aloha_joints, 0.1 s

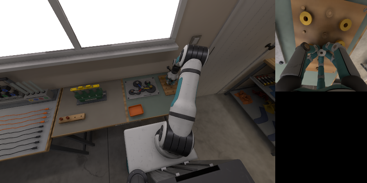R joints 28 56 83 0 41 106, 599 -290 23, 0 0 -100, -71 -71 0, 23, tips 0 -19 146, 19 -7 147, 12 17 146, -11 15 147, -17 -6 146. Torso joints 772. Base. Head -12 56. Camera 13 170 854, 54 -12 -83, -21 -98 0
[0.496, 0.975, 1.444, 0.006, 0.722, 1.854, 0.15, 0.000, -0.019, 0.146, 0.019, -0.007, 0.147, 0.012, 0.017, 0.146, -0.011, 0.015, 0.147, -0.017, -0.006, 0.146, 0.772, 0.000, 0.000, 0.000, -0.208, 0.978]

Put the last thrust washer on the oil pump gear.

[0.485, 0.915, 1.480, 0.006, 0.746, 1.865, 0.05, 0.000, -0.012, 0.142, 0.007, -0.002, 0.140, 0.005, 0.008, 0.141, -0.005, 0.007, 0.141, -0.009, -0.003, 0.141, 0.772, 0.000, 0.000, 0.000, -0.210, 0.978]
